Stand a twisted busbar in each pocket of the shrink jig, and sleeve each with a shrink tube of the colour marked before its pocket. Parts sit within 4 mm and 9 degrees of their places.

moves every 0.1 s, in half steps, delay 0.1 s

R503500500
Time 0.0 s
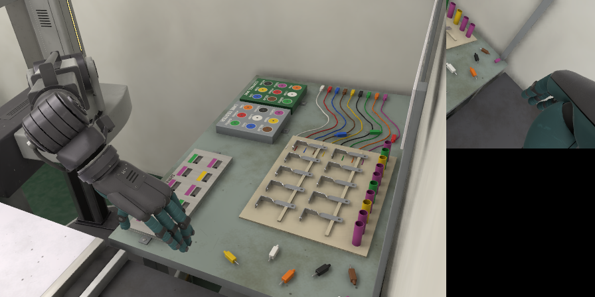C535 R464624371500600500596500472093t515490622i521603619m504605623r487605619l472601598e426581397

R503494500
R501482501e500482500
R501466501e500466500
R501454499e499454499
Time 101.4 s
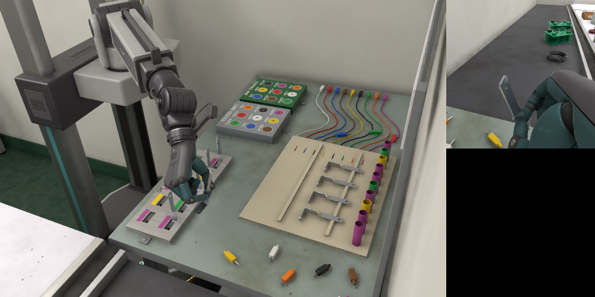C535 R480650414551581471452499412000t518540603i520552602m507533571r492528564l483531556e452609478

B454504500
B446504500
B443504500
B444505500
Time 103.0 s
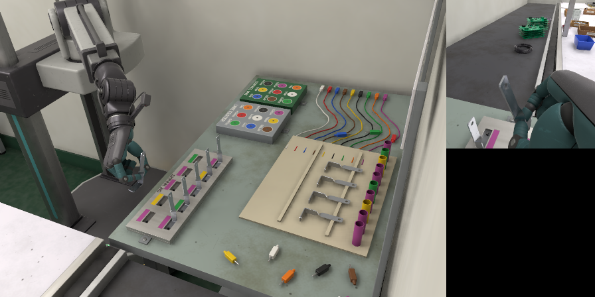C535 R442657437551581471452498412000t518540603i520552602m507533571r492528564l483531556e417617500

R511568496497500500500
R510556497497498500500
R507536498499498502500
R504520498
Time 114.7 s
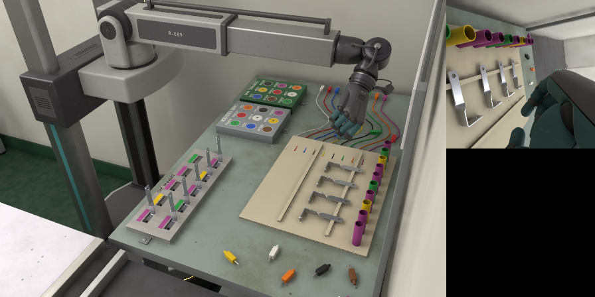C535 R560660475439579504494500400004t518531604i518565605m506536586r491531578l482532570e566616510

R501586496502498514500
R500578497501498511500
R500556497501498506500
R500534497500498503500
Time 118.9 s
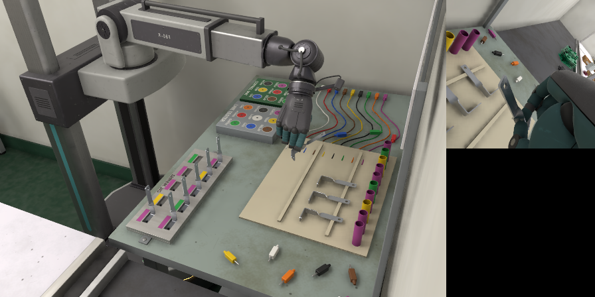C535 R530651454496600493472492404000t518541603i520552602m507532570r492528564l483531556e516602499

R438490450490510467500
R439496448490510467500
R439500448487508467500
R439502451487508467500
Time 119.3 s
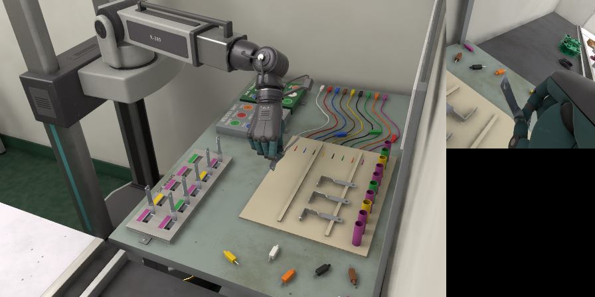C535 R518649442520597485463493407000t518541603i520552602m507532570r492528564l483531556e496603494

R439502451490510467500
R441502452490510467500
R444504455490510470500
R454502462492508474500
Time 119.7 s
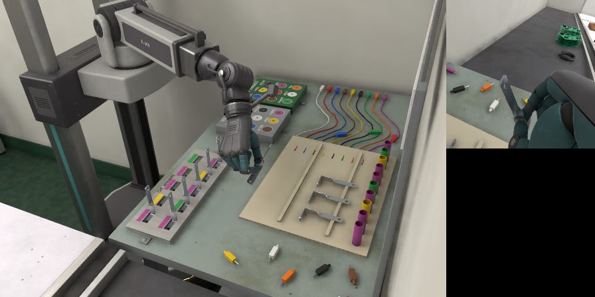C535 R505650432542587476455497411000t518541603i520552602m507532570r492528564l483531556e479607489

R464502468493506480500
R476502479495504486500
R487502487496502492500
hold
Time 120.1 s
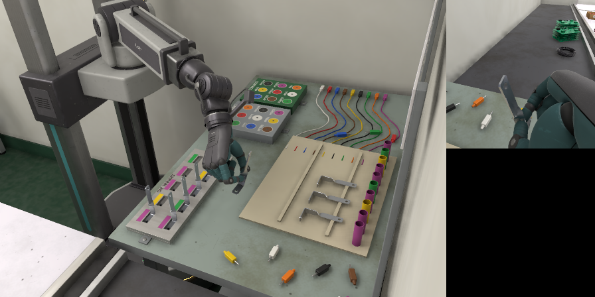C535 R500650426552581471452499412000t518541603i520552602m507532570r492528564l483531556e471609487

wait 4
R503500500
hold
R503502500
hold
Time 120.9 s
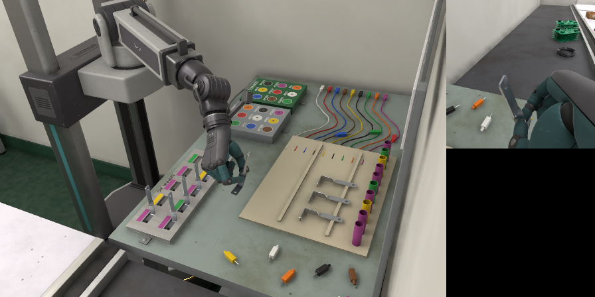C535 R500650426551581471452499412000t518541603i520552602m507532570r492528564l483531556e471609487

hold
B499500500
B493500500
B481500500
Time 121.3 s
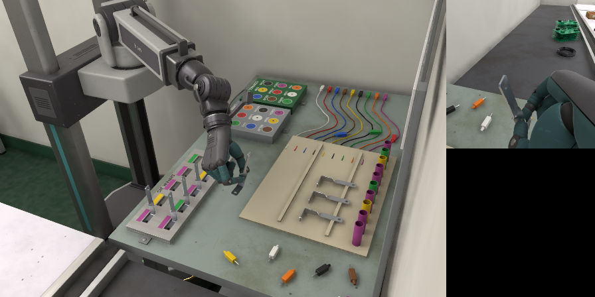C535 R500650427551581471452499412000t518541603i520552602m507532570r492528564l483531556e470609488

B467500500
B455500500
B446500501
B441499501
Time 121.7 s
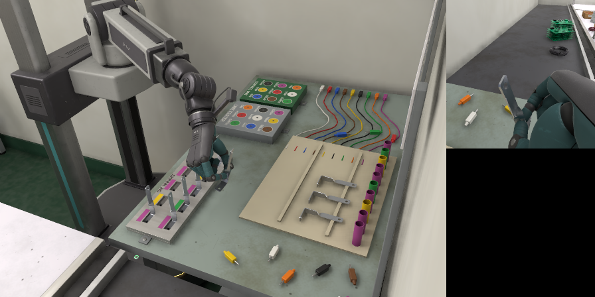C535 R486650434551581471452499412000t518541603i520552602m507532570r492528564l483531556e454609496

R500498500 B439499500
B441500500
B447500500
B455500500
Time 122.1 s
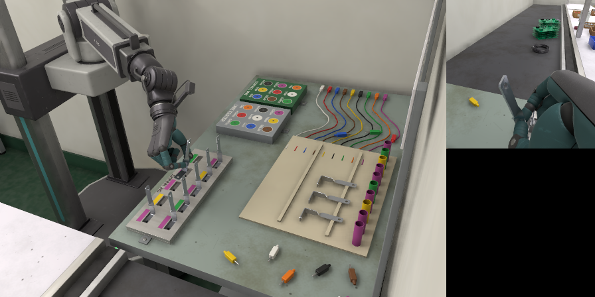C535 R462649445552581471452499412000t518541603i520552602m507532570r492528564l483531556e431609507

B466500500
B479500501
hold
hold
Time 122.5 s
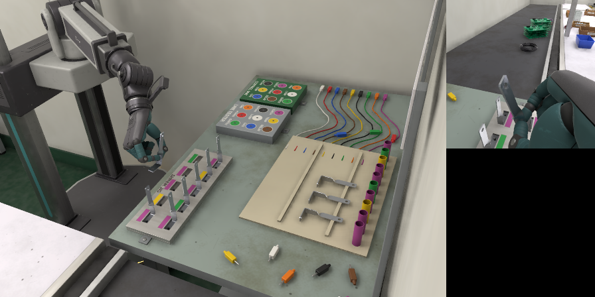C535 R451650451552581471453499412000t518541603i520552602m507532570r492528564l483531556e422609512

R504526498 B500500500
R498548499499500502500
R497566498
R502576497499500502500
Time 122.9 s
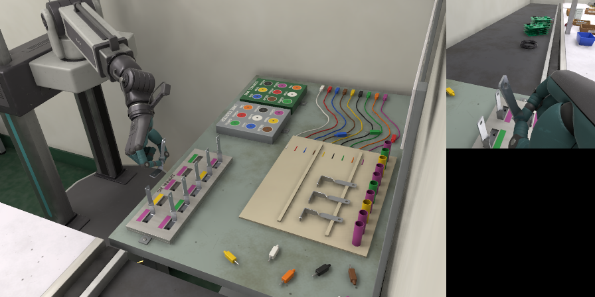C535 R451657451551581471453498412000t518541603i520552602m507532570r492528564l483531556e422617511

R504572498500498503500
R501558498500498503500
R500536497
R501520498
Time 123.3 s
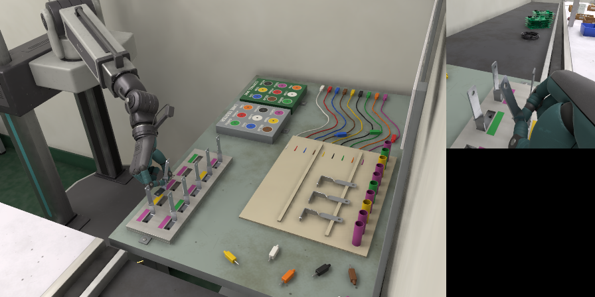C535 R451671450550581471453497412000t518541603i520552602m507532570r492528564l483531556e423627511

R503510500
R503504500
hold
hold
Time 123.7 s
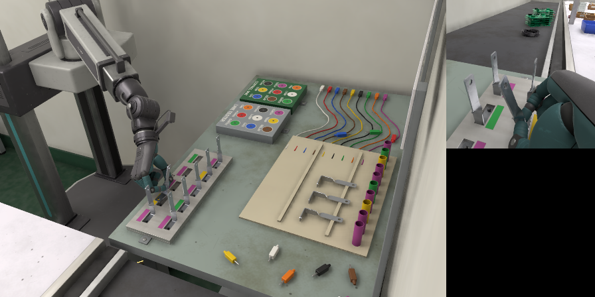C535 R451673450550581471453497412000t518541603i520552602m507532570r492528564l483531556e423628510

R500506500
R500512500499502502500
R500514500
R501510498500500500500
R504506498
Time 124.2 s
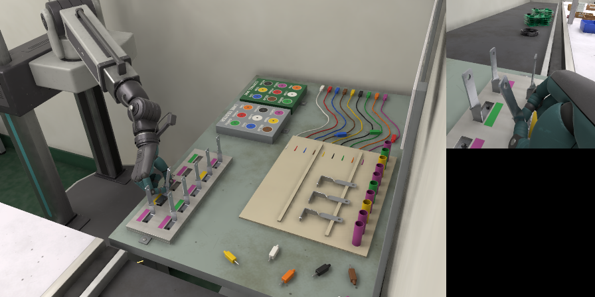C535 R451675450550581470453496412000t518541603i520552602m507532570r492528564l483531556e423630511

hold
R504502498
R505502496
R506502499498500499500
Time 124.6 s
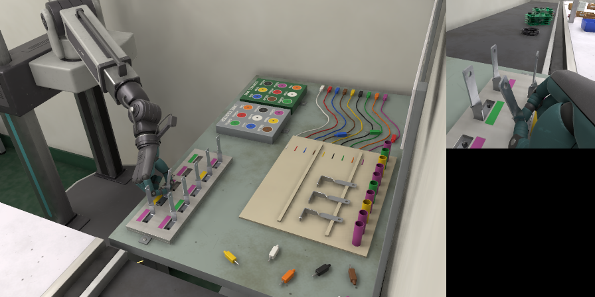C535 R452676450550581470453497412000t518541603i520552602m507532570r492528564l483531556e424631510

R503504502
R502504504500500497500
R504502505
R502502504505502494500
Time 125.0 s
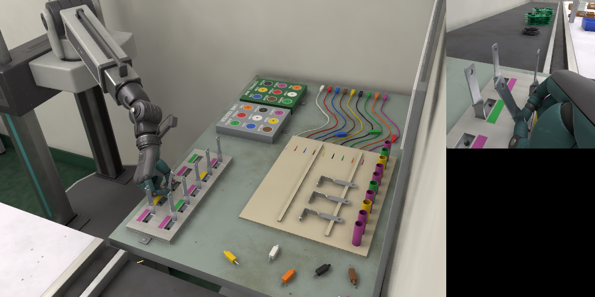C535 R452676451551580470453497412000t517541603i520552602m507532570r492528564l483531556e424632511

R502502501510504490500
R498504499514502488500
R497506498513502490500
R496506499511502496500
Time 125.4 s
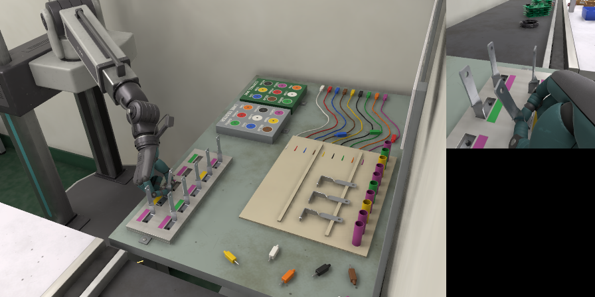C535 R452677451556579475451507413000t517541603i520552602m507532570r492528564l483531556e422630509

R494504498510502500500
R496502499506502502500
R498502499503500502500
hold
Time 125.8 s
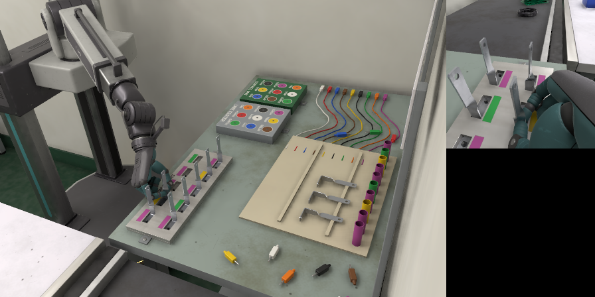C535 R451677451556580479450512414000t518541603i520552602m507532570r492528564l483531556e421629507

hold
Rt501508495i501494496
Rt500503499i500498499r500500499
Rt500499500i499500500r500500501
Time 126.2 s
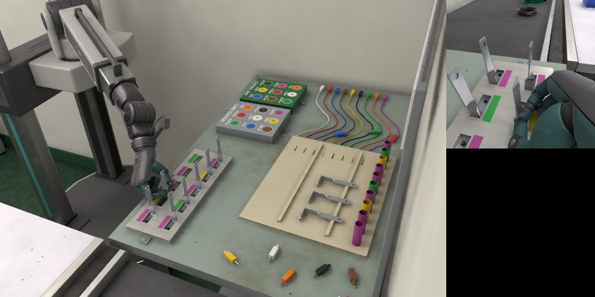C535 R451677451556580479450512414000t518541603i521552602m507532570r492528564l483531556e421629507

Ri499501500r499500500
Rt500499500r500500499
Ri500501500r500500499
Rt500497500i499503501
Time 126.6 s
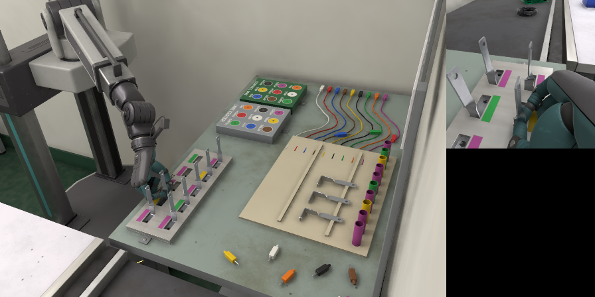C535 R451677451556580479450512414000t518539604i520554603m507532569r492528565l483531557e421629507

Rt500492501i499509502m500500504r500500503l500499504
Rt500489500i498512502m500501506r500501506l500500504
Rt500493500i499508501m500503512l500501507
Rt500499500i499503500m500503508r499503506l500500507
